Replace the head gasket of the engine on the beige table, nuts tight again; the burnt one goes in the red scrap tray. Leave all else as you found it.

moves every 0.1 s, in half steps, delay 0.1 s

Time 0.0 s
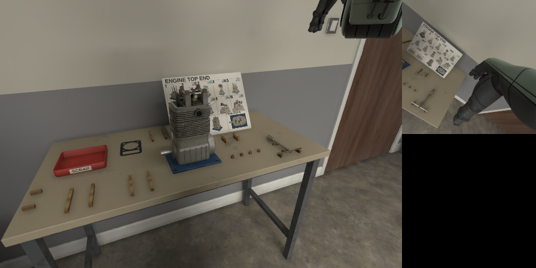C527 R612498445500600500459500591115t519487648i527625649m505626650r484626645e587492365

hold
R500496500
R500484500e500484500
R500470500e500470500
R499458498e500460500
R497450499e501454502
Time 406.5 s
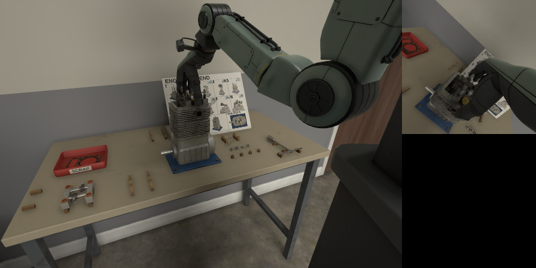C527 R491551422500600501450499587100t520498649i527619650m505615650r484615645e554524330

Ri500501500r500501500
Ri500498500
R500498500
R502492499i500498500
R503478501i500498500
R503460501i500497500
R500444500
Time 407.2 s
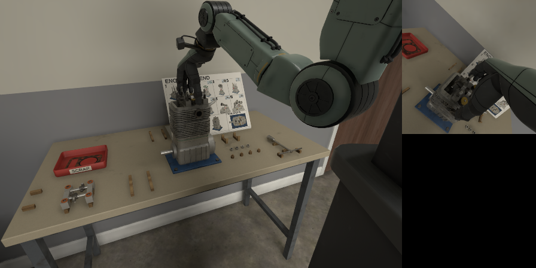C527 R492550422500600501450499587102t520496649i527619650m505616650r484616646e554523331

R500430500
R500438500
R500470500
hold
R500500500
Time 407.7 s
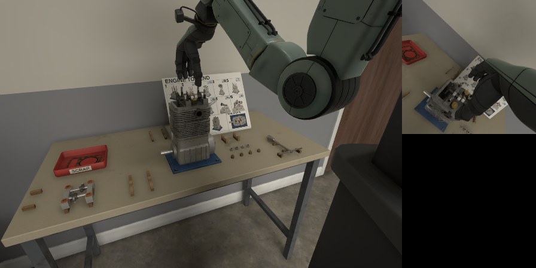C527 R492535422500600501450499587101t520496649i527616650m505616650r484616646e551522336

hold
hold
hold
R498500501
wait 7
Rt500498500i501503500m500501500r500491500
Rt500495500i502506500m501505500r500459490
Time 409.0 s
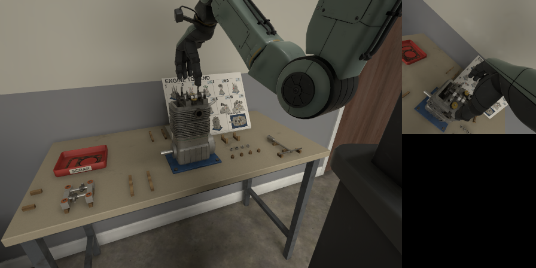C527 R491535423500600501450499587101t520496649i527616650m505616650r484616646e551522336

Rt500492499i503504500m502508500r501437463
Rt500493499i502505499m503508500r502447442
Ri501504499r502475448
hold
Rr501500491
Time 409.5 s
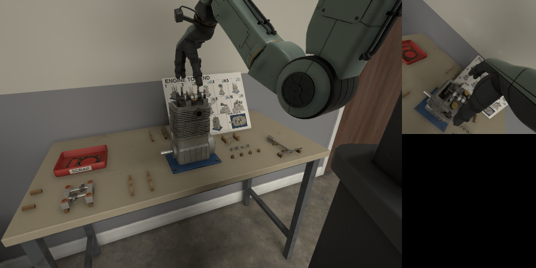C527 R491535423500600501450499587115t519487647i530625649m508625650r486549585e551522336

Rr500500497
R488504497498502501500t500503501i500493501m500496500
R466508491496504500500t500507501i500492501m500493500
R437510480494508501500t500510501m500490500
R410512469493512499500t500506500i501495500m500495500
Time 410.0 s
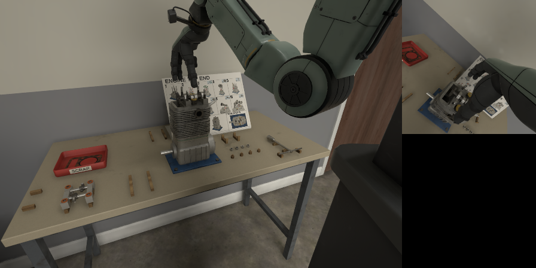C527 R488536421500600499451501587111t520490648i530619650m508622650r486549580e549522337

R399520463493512499500t500504500m500495500
R399528463493512499500t500504501i500498500r500500499
R405542467496512500500t500513502i499494501m500493500r500500497
R411558471500510500500t500502500i500499500m500499500r500500499
R416568471500508500500t500506500i500497500m500497500r500500498
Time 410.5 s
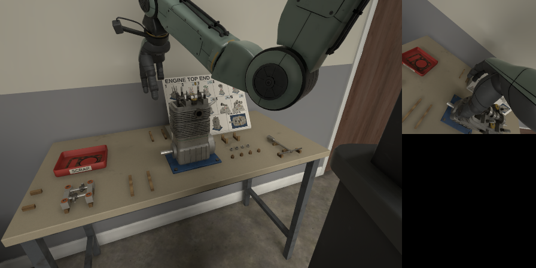C527 R459545411501600493463507593088t520504650i530612651m508611650r486549578e537519339

R418572466502506499500t500494498i500503499m500503500r500500502
R420574461t500495499
R425574454503502503500i500502500
R431572447505502502500
R435574441505500502500
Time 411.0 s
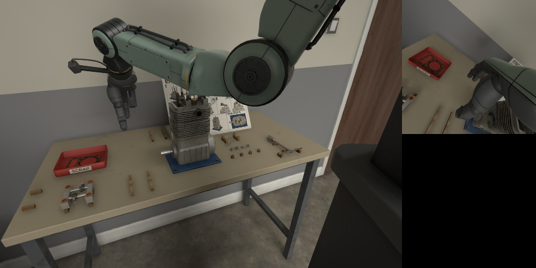C527 R439563402502600494467506594095t519499649i530614650m508614650r486549580e526516337

R437572436505498502500
R443572429503496503500
R449570424503496503500
R457570421504494505500
R465560426504492505500
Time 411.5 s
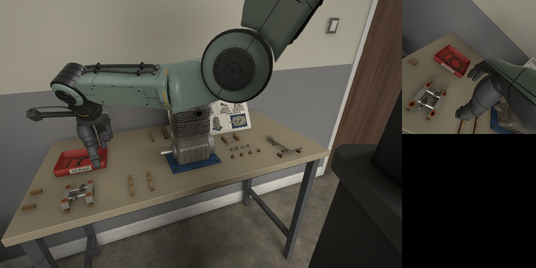C527 R422583383502600498466502594096t519499649i530614650m508614650r486549580e517513332

R478544440
R487526464499496503500
R494510487
hold
R503500501500500500500
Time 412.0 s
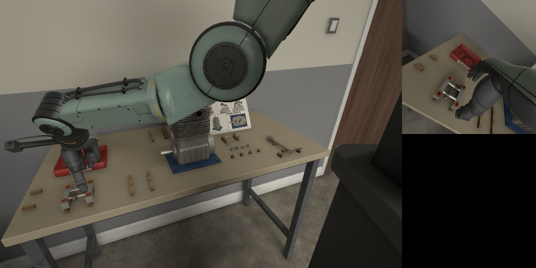C527 R416594370500600500462500592096t519499649i530614650m508614650r486549580e512511328

hold
hold
hold
hold
hold
R500514500
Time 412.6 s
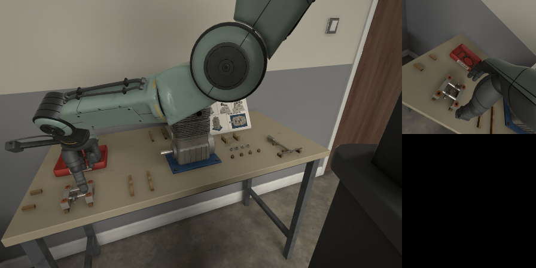C527 R416594370500600500462500592096t519499649i530614650m508614650r486549580e512511328

R497530499
R499540498
R499542498
R500538500
R500530500
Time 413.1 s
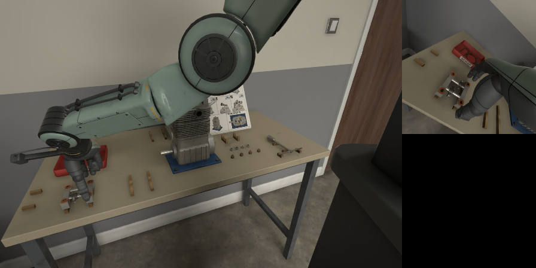C527 R416601370500600500462500592096t519499649i530614650m508614650r486549580e508508328

R502520499
R502512499
R502506499
R500502500
hold
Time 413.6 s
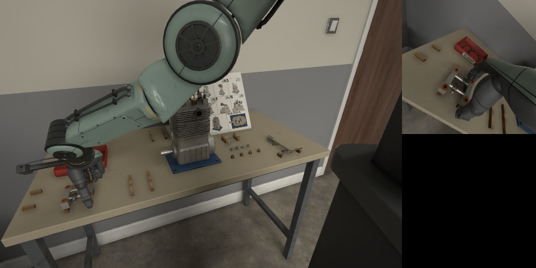C527 R416607370500600500462500592096t519499649i530614650m508614650r486549580e503505329

hold
Rt500502500i500499500m500498500
Rt500506500i500496500m500495500
Rm500495500
Rt500505500i500496500m500495500
Rt500505500i500496500m500495500
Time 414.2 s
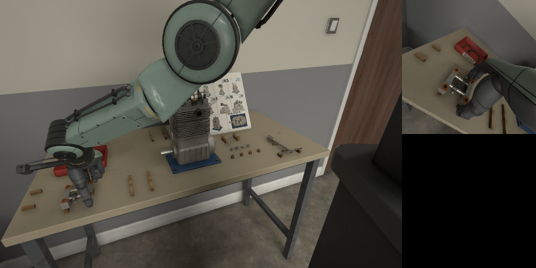C527 R416607370500600500462500592087t520504649i530610650m508609650r486549580e503505329

Rt500505500i500496500m500495500
Rt500505500i500496500m500495500
Rt500505500i500496500m500501500
Rt499500500i500496500m500501500
Rt500502500i501500500m500499500
Rt500506500i500498500m500496500r500500498
Rt501510500i500497500m500494500r500500496
Rt500511500i499496500
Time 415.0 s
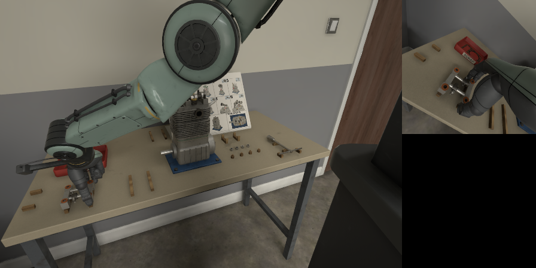C527 R416607370500600500462500592077t520509649i531605650m508605650r486549580e503505329

Rt500511500i499495500m500494499r500500496
Rr500500497
Rr500500497
Rt501511500r500501497
Rt501514499i499493500m500492499r500501497
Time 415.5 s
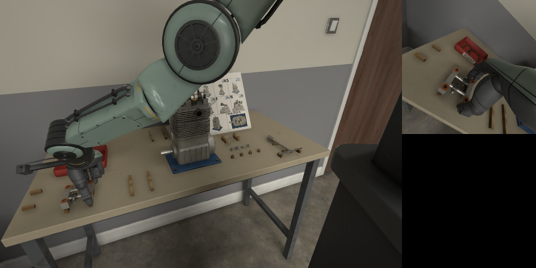C527 R416607369500600500462500592075t520510649i531604650m508604650r486549574e503505329

Rt502525498i499488500m500487499r500501497
Rt502535495i499483499m500483497r500501497
Rm500482497
Rt502535494i498486499m500480497r500501498
hold
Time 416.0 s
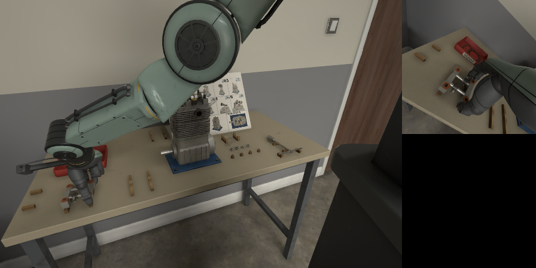C527 R416607370500600500462500592071t520512649i531600650m508604650r486550569e503505329

Rr500501499
Rt501526497i499490500m500484498
Rt500509500i500496500m500495500
Rt500499500i501500500m501500500r500499501
Ri500501500m500501500
Rt500500499
Rt500500499i499501500m500501500
Rt500498500i499503500m500503500
Rt500493501i499508500m500507500r500499503
Rt499492501i499509500r500499506
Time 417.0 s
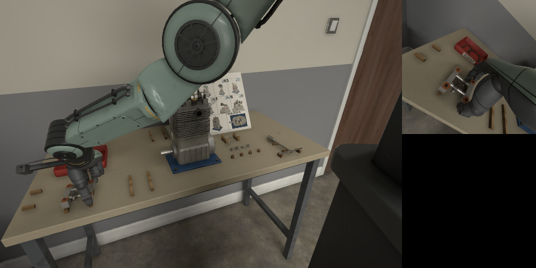C527 R416607370500600500462500592076t520509648i531602650m507607650r486551569e503505329

Rt499495500i500506500m501503500r500498507
Rt500499500i500501500m501499500r500499507
Rm500498500
Rm500497500r500500503
hold
